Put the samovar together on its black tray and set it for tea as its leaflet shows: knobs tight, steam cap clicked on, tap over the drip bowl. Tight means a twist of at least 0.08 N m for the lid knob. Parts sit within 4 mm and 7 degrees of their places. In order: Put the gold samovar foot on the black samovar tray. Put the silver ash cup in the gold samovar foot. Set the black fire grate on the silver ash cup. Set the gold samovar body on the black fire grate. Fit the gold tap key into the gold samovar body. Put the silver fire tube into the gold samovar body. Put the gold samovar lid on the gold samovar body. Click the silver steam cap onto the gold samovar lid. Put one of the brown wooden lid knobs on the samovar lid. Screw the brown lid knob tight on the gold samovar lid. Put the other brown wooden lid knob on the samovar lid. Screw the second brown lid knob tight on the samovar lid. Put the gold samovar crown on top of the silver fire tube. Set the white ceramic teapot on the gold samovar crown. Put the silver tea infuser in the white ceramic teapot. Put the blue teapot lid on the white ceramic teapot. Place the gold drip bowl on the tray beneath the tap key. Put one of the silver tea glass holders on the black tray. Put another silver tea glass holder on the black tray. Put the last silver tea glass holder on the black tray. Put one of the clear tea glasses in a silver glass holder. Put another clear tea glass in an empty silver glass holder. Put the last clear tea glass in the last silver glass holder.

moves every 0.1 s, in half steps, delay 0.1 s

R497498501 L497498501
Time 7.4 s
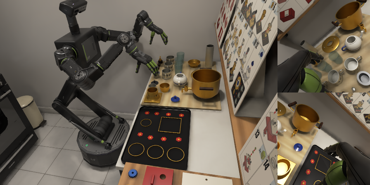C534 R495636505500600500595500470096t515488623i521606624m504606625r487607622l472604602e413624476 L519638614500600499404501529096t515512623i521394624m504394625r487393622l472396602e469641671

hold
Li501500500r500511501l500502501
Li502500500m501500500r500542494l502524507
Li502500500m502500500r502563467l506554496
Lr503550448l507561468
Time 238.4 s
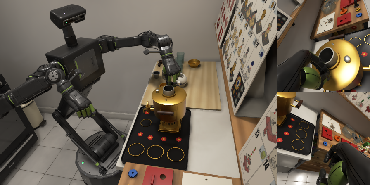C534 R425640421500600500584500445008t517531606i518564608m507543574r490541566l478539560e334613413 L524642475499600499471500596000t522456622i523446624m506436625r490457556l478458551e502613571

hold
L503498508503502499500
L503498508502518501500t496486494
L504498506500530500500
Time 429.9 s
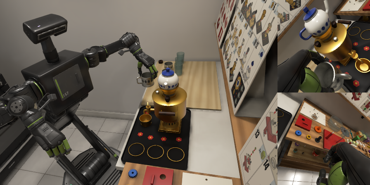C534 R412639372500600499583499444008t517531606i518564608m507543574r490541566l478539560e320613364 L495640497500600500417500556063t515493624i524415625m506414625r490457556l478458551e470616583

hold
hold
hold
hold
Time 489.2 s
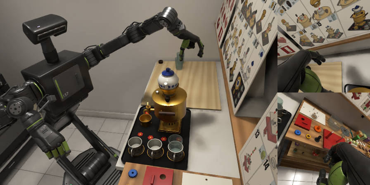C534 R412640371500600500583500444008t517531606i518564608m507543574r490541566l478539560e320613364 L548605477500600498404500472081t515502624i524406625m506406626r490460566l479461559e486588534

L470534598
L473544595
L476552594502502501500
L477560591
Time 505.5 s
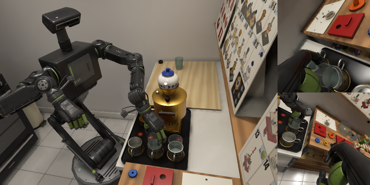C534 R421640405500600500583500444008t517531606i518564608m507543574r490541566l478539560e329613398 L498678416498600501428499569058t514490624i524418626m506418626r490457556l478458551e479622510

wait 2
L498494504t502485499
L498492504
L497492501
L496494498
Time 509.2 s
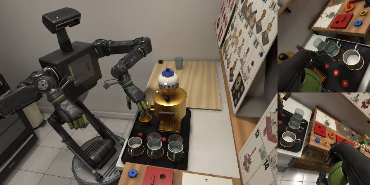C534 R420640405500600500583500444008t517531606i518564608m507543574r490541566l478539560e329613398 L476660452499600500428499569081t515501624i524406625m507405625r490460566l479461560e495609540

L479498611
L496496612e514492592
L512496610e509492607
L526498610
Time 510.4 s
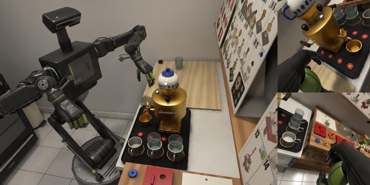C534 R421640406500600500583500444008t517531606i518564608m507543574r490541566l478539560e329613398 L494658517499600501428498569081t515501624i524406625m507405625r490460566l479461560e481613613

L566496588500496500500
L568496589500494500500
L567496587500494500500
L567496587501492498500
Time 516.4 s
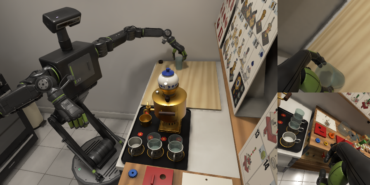C534 R421640406500600499583500444008t517531606i518564608m507543574r490541566l478539560e329613398 L559679623500600500413500549058t515490624i523417626m506417625r490460558l479460553e466618627

L495426496500504500500i500508499r499499499l500499499
L492404488500504500500
L482402472500506500500
L468412455500506500500r500499499l500499499
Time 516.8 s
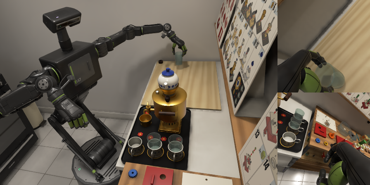C534 R421640406500600499583500444008t517531606i518564608m507543574r490541566l478539560e329613398 L558663621500600500414500551058t515490624i524417625m507417625r490459557l478459552e464617629

Re501500498 L452436435500506500500e464508521
L444458420500506500500e460510522
L438476413500506500500e463512519
L437484411500506500500
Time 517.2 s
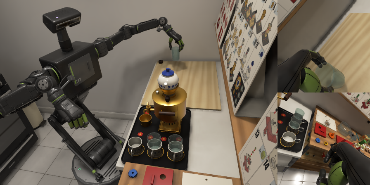C534 R421640406500600500583500444008t517531606i518564608m507543574r490541566l478539560e329613398 L548651607501600500416501555058t515490624i524417625m507417625r490458556l478458551e456618634

L436488408499508502500
L438488409499508502500
L438488409499506502500
L439488411500506500500
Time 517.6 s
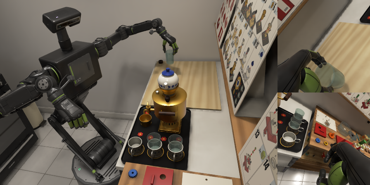C534 R421640406500600500583500444008t517531606i518564608m507543574r490541566l478539560e329613398 L535649588501600501419500559058t515490624i524417625m507417625r490458556l478458551e451619636

L438488413499506502500
L438488413499506502500e506504496
L439488411500508500500e517504492
L440486410500508500500
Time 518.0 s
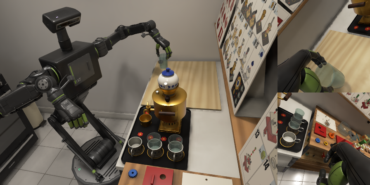C534 R421640406500600499583499444008t517531606i518564608m507543574r490541566l478539560e329613398 L521646569501600501422500562058t515490624i524417625m507417625r490458556l478458551e452619635

L439488411499506502500
L437490411499506502500
L439488411500506500500
L443488411500506500500
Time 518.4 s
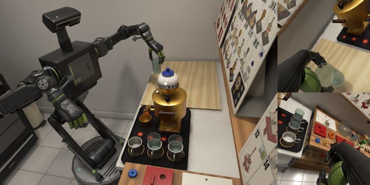C534 R421640406500600500583500444008t517531606i518564608m507543574r490541566l478539560e329613398 L508644550501600501425500566058t515490624i524417625m507417625r490458556l478458551e460617631

L449488407499506502500t502484499r500499499
L454488403499506502500
L461488400500508500500
L469488398498508499500e578470414
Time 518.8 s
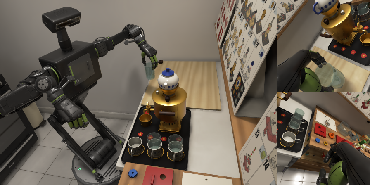C534 R421640406500600499583500444008t517531606i518564608m507543574r490541566l478539560e329613398 L497642529500600501428500569058t515490625i524417625m507417625r490457556l478458551e477612618

L474488396498506499500
L476488397500506500500
L476488397500506500500
L478488396498506499500
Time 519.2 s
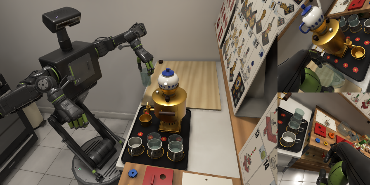C534 R421640406500600500583500444008t517531606i518564608m507543574r490541566l478539560e329613398 L492640507500600501432500573058t515490625i524417625m507417625r490457555l478458551e491606595

L476488397498506499500e534474388
L476488397500506500500e525472391
L476486397498506499500e515476388
L477488398498506499500e508484394
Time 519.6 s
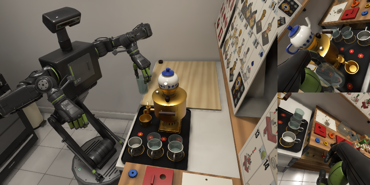C534 R421640405500600500583500444008t517531606i518564608m507543574r490541566l478539560e329613398 L487638484500600501435499576058t515490625i524417625m507417625r490457555l478458551e497601571

L477488398498506499500e500488393
L477488398498506499500e492486396
L477488400498506499500e485486401
L477488400498506499500e478490403
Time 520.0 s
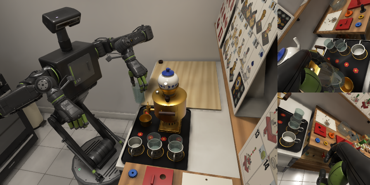C534 R421640405500600500583500444008t517531606i518564608m507543574r490541566l478539560e329613398 L482636461500600501438500579058t515490625i524417625m507417625r490457555l478458551e495597548

L477488398498508499500e472494405
L477488398498508499500t500485499e465494406
L478496401498506499500
L480512403497506501500
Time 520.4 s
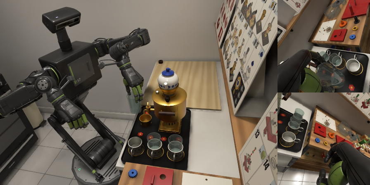C534 R421640405500600500583500444008t517531606i518564608m507543574r490541566l478539560e329613398 L477634438500600501443499582058t515490625i524417625m507417625r490457555l478458551e488596528

L483540420497506501500
L487570440498506499500
L494590469498506499500e492546474
L500598491498506499500
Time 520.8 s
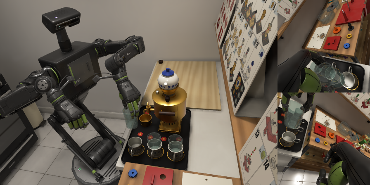C534 R421640405500600500583500444008t517531606i518564608m507543574r490541566l478539560e329613398 L473645422500600501446499584058t515490625i524417625m507417625r490457555l478458551e483604516

L503584503498504499500
L500566504498504499500
L500534504
hold
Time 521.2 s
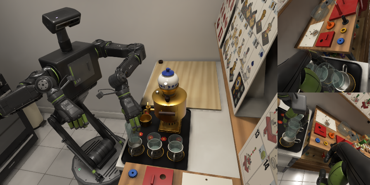C534 R421640405500600500583500444008t517531606i518564608m507543574r490541566l478539560e329613398 L473661421500600501449500586058t515490625i524417625m507417625r490457555l478458551e484611516

hold
L499496502
L499498502
L501506503499500502500
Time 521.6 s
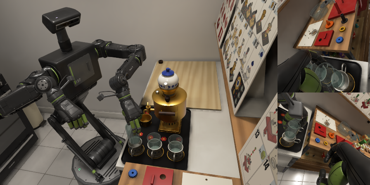C534 R421640405500600500583500444008t517531606i518564608m507543574r490541566l478539560e329613398 L473663421501600500449500586058t515490625i524417625m507417625r490457555l478458551e484612516

L501516503499498502500
L501530503501498503500
L499542502
L499548502499500502500e498524499
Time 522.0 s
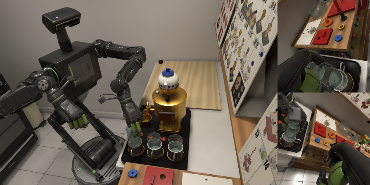C534 R421640405500600500583500444008t517531606i518564608m507543574r490541566l478539560e329613398 L473670421499600501448499586058t515490625i524417625m507417625r490457555l478458551e484617516

L498546504e498520499
Re502502501 L500534504
L498522504
L498508504
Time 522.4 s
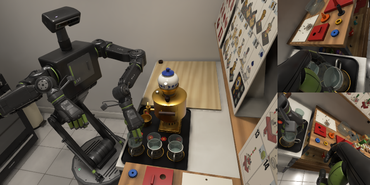C534 R421640405500600500583500444008t517531606i518564608m507543574r490541566l478539560e329612398 L473678421498600500449499586058t515490625i524417625m507417625r490457555l478458551e484620516

hold
hold
hold
hold
hold
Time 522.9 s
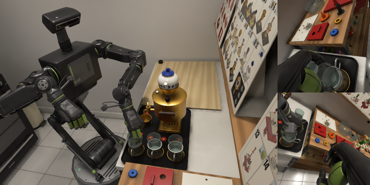C534 R421640405500600500583500444008t517531606i518564608m507543574r490541566l478539560e329613398 L473678421498600500448499586058t515490625i524417625m507417625r490457555l478458551e484621516

L502496505
L501496507
hold
hold
hold
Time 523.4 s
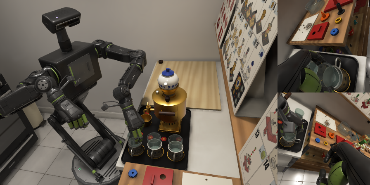C534 R421640405500600500583500444008t517531606i518564608m507543574r490541566l478539560e329613398 L473678422498600500448499586058t515490625i524417625m507417625r490457555l478458551e484621516

L499498502t500491499i499505500m500504499
Lt500498500i500501500m500501500
Lt500502500i500498500m500498500
Lt500504500i500496500m500496500
Lt500506500i500493500m500493500r500501501l500501501
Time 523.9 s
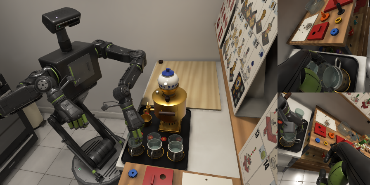C534 R421640405500600500583500444008t517531606i518564608m507543574r490541566l478539560e329613398 L473678421498600500448499586062t515492625i524416625m507415625r490457555l478458551e484621516

Lr500501502
Lt500503500i500497500m500497500r500500505l501502505
Lr500501504l501501504
Lr500501507
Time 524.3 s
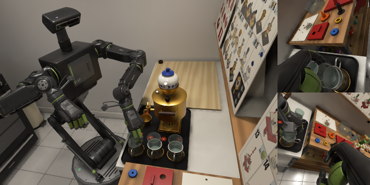C534 R421640405500600500583500444008t517531606i518564608m507543574r490541566l478539560e329613398 L473678421498600500448499586073t515497625i524410625m507410625r490458560l479460555e484621516

Ll501501503
Lr500501504
Lr500500502l500501503
Lt500499500
L498490504
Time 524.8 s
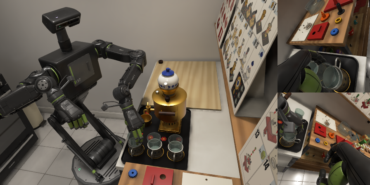C534 R421640405500600500583500444008t517531606i518564608m507543574r490541566l478539560e329613398 L473678421498600500448499586073t515497625i524410625m507410625r490460565l479462558e484621516

L498474504
L495454506
Re502500501 L486432511e502458501
L477418516e501446503
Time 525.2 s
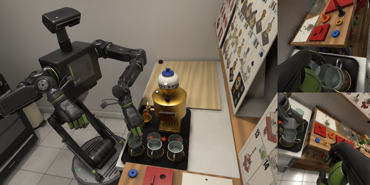C534 R421640405500600500583500444008t517531606i518564608m507543574r490541566l478539560e329613398 L473672422498600500448499586072t515497625i524410625m507410625r490459566l479462559e485616517

L467416525
L461424529
L464440526
L474460519502500501500
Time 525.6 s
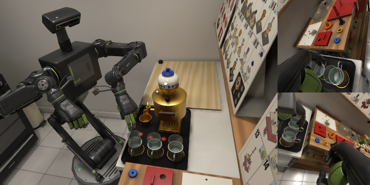C534 R421640405500600500583500444008t517531606i518564608m507543574r490541566l478539560e329613398 L465655427499600500448499586072t515497625i524410625m507410625r490459566l479462559e485607519

L486480511
L496494505
hold
hold
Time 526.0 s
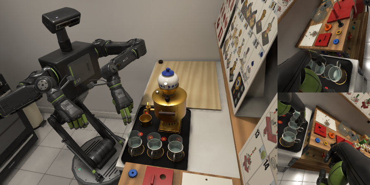C534 R421640405500600500583500444008t517531606i518564608m507543574r490541566l478539560e329613398 L463651428498600501448498586072t515497625i524410625m507410625r490459566l479462559e485605519

hold
hold
hold
hold
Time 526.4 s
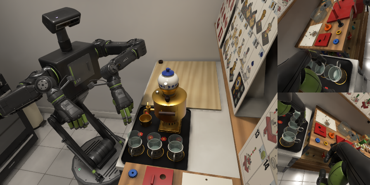C534 R421640405500600500583500444008t517531606i518564608m507543574r490541566l478539560e329613398 L463652428498600501448498586072t515497625i524410625m507410625r490459566l479462559e485605519

hold
hold
hold
hold
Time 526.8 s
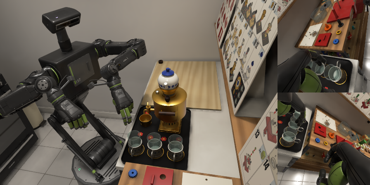C534 R421640405500600500583500444008t517531606i518564608m507543574r490541566l478539560e329613398 L463652428498600501448498586072t515497625i524410625m507410625r490459566l479462559e485605519

done
